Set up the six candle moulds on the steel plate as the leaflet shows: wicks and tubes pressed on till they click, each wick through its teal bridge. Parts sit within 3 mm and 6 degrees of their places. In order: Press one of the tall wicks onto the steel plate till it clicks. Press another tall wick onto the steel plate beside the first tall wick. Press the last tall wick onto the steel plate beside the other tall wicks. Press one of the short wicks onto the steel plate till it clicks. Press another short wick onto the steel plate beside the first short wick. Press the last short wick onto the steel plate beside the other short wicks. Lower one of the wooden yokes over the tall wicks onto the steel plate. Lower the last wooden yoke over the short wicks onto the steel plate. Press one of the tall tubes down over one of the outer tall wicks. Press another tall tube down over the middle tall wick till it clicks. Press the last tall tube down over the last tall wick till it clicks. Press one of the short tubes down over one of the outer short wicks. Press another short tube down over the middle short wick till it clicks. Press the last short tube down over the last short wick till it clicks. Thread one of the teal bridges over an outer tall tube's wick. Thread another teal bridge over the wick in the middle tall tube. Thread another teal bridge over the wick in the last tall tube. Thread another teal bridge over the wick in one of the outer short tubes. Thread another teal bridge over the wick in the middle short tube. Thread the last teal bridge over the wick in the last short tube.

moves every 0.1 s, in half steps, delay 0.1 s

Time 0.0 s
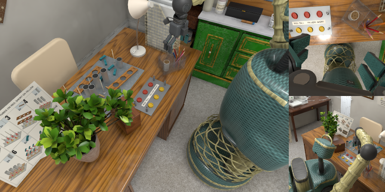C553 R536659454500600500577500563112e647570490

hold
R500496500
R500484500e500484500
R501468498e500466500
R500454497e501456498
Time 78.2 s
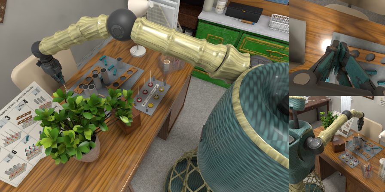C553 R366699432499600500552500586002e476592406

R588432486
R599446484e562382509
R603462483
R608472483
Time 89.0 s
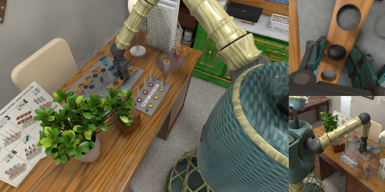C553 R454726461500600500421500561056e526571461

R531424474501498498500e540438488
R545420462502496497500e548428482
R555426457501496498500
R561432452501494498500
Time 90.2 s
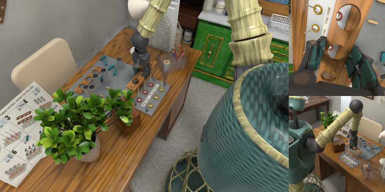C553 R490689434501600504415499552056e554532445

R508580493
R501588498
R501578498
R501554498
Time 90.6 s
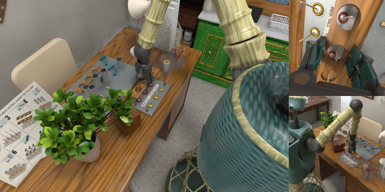C553 R492706433502600503415500552056e539537441

R501534498
R498516499
hold
R501498498
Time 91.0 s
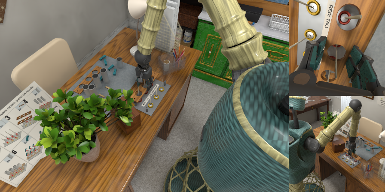C553 R492713432501600504415499552056e528541438

hold
hold
R500506497500498500500
R500512497
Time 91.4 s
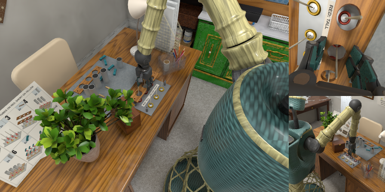C553 R492713432501600504414499552056e528541438

R501516498500498500500
R500514500
R500514500
R500516500
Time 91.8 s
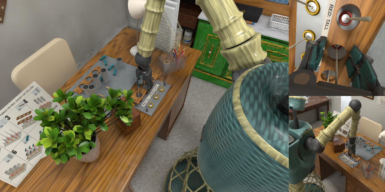C553 R492716432501600503414499551056e525543437

R501516498
R498512499
R498506499
hold
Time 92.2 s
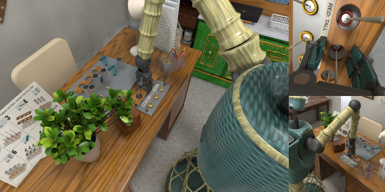C553 R492720432501600504414499551056e520545435

R500502500
hold
hold
hold
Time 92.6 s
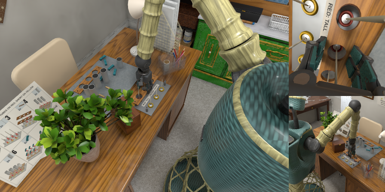C553 R492720432501600503414499551056e520546435

R501500498501500498510
hold
R500500500
hold
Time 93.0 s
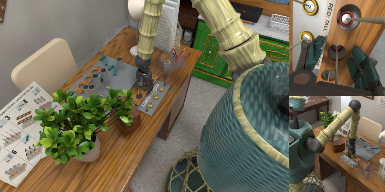C553 R492720432502600503414500551066e520546435

R500492500
R500476500
R500450500
R500422497e594456536
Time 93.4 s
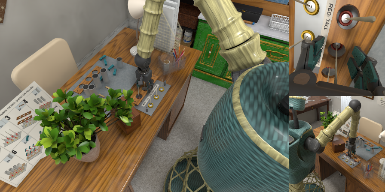C553 R492718432502600504414500551066e523544436

R490404500
R477402507
R453416514
R427434521498498499500
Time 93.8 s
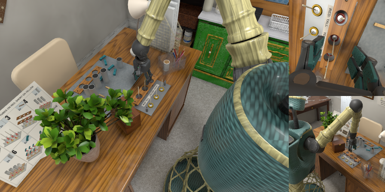C553 R488696433501600504414499551066e543535443

R409456527
R403472532e486532527
R398482532499500502506
R397490530
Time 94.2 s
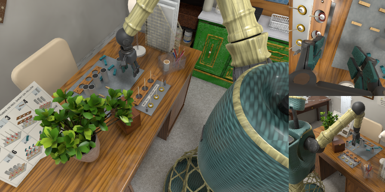C553 R469687439502600503413500550066e547538449

R397496530499498502500
R395502532
R398506532500498503500e447550509
R395508529500498503500
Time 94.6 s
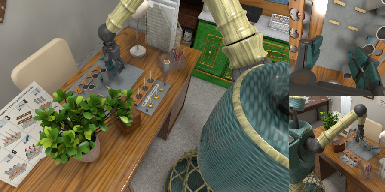C553 R447686446502600502413501549072e537547451

R397510530499498502500
R397512530
R398516532500498503500
R400518530
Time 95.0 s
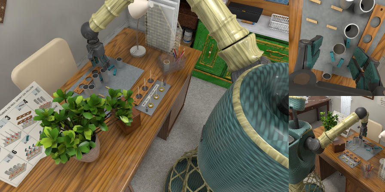C553 R424688453502600500412501548072e523560452

R401526528500498503500
R402536530e436584490
R413552526e437590489
R430570521500500503500e441588484
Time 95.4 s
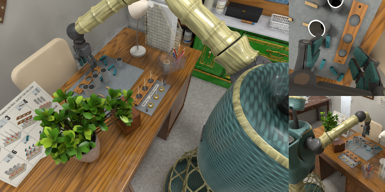C553 R403695460501600500412501547072e509576449

R454582512
R479586507
R494574501
R501552498
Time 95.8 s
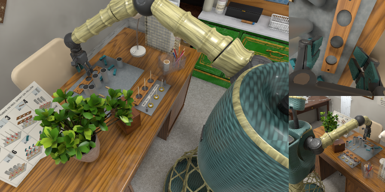C553 R395712462501600499412501547072e498594446

R501526498
R501508498
hold
hold
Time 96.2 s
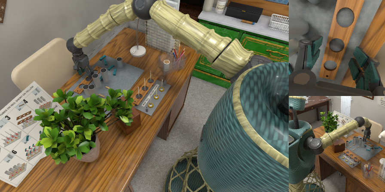C553 R395717462500600500412500547072e497598446

R500510497
R501520498
R501534498
R501542498
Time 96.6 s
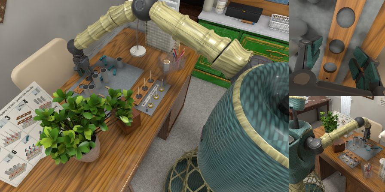C553 R395720462500600500412500547072e496599446

R501540498
R500526500
R501512498
hold
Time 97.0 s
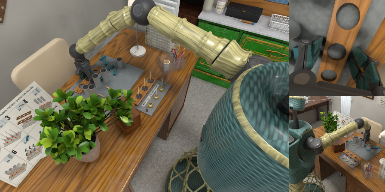C553 R395728462500600500412500547072e494604445

hold
R498498499500498500460
R498500499500498500460
R500500497500500500460
R501498498500500500460
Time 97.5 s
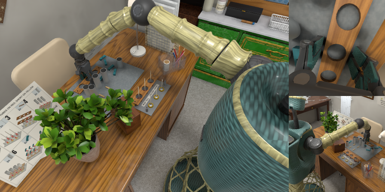C553 R395728462500600500411500546060e494605445

R500498500500500500490
R500498500500500500490
R501498498500500500490
hold
R502498501
hold
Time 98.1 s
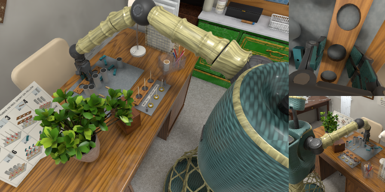C553 R395728462500600500411500546056e494605445

R500500500
hold
hold
R500498497
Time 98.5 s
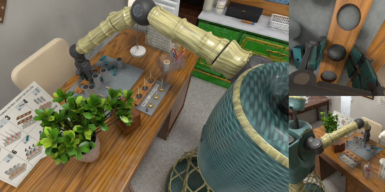C553 R395728462500600500411500546056e494605445

hold
hold
R498484499
R500462500
R506434502e521454509
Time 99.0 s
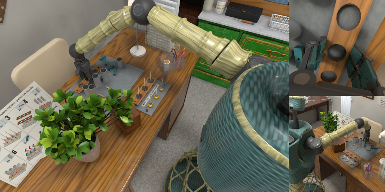C553 R395726462500600500411500546056e495604445

R516414505e532438515
R529402508e542426521
R545406508500502500500
R562416503
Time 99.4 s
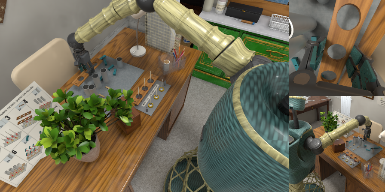C553 R400707463499600500411499546056e501591448

R575428496
R588438489
R592450481
R597460475500502497500e573434517
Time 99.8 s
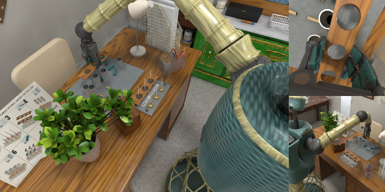C553 R416693462499600501412498547056e516572453

R599468472
R599476466
R600480462500502497500
R599486459
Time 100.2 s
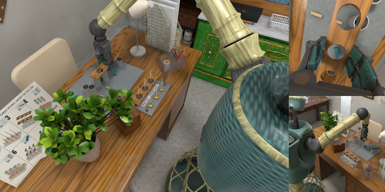C553 R438687455499600501412499548056e532557456

R599490459e561454500
R598494458498502499500e558460500
R597496455e555460495
R596498454
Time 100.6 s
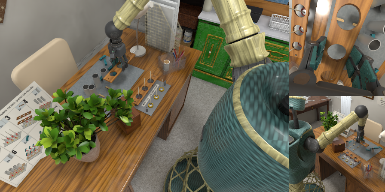C553 R459685447499600500413499549056e545546455

R597500452500502497500
R595502451
R595506451e535464479
R597512452e530468478
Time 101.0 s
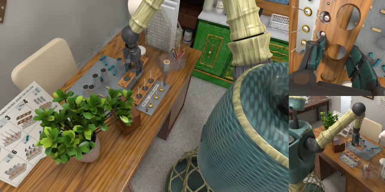C553 R480685436499600500413499550056e555537451

R595516455500502497500e518468471
R592526455e500470464
R586536456e477476459
R573556463e437488450
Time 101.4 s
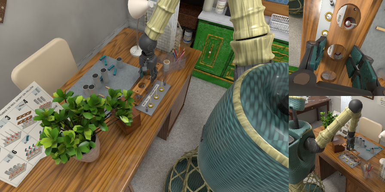C553 R500690427500600500414500551056e559529444

R554572474e393504438
R527580488e364522427
R509578495e355538423
R501560498e381536428
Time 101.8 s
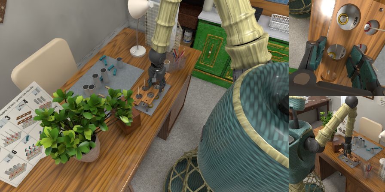C553 R509706422501600500414500551056e537530431

R501534498e415524433
R501514498e455512457
Re485502483
hold
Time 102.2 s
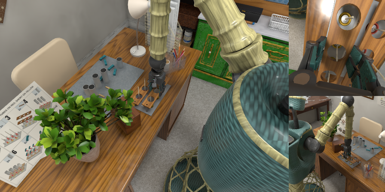C553 R510713422501600500414500551056e518536418

hold
R498506499502500501500e467508458
R498512499e435518418
R498514499e435524421
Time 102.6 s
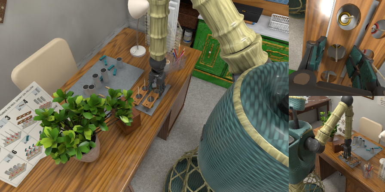C553 R510714422500600501414500551056e515536415

R498514499502500501500e454522448
R502516501e462524464
R502516501e467524471
R498514499e473522479
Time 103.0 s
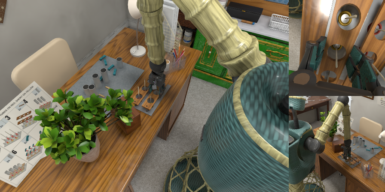C553 R510718422499600501414499551056e504541402

R498512499e481516485
R500508500e487512490
R500504500e494506495
Re497502495
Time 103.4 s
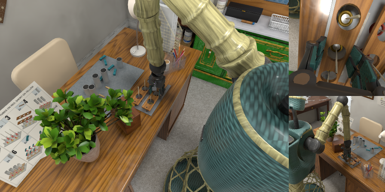C553 R509720422499600501414499551056e500545399

Re495502491
Re496502492
Re497502495
Re497502495
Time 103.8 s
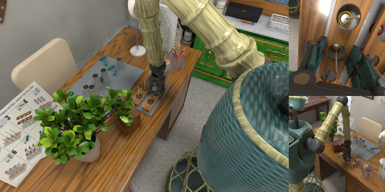C553 R509720422499600501414499551056e499545399

R500500500e497502495
Re498502493
R500500500500500500510
hold
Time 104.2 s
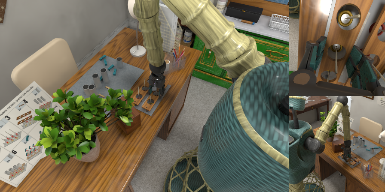C553 R509720422499600501414499551056e499545399

hold
hold
R500496497
R501484498
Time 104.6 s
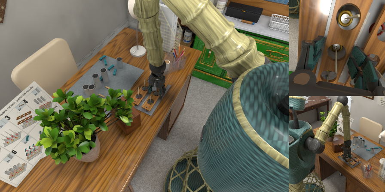C553 R509720422499600501414499551066e499545399

R500472500
R502464501e561456549
R502462501
R500462500
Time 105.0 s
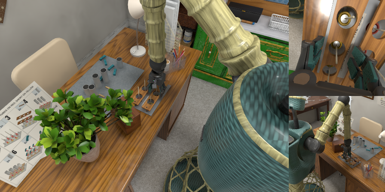C553 R509714422499600501414499551066e508538405

R500464500e609468607
R499460502e606474589
R488438503500502500500e626468582
R475418506500506500500e647468581
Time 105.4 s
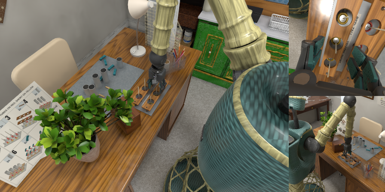C553 R509707422499600501414499551066e530530425

R455420518498510499500e624486573
R434438529498514499492e578506557
R413460536498518499500e529518541
R405476536500522500500e493524528
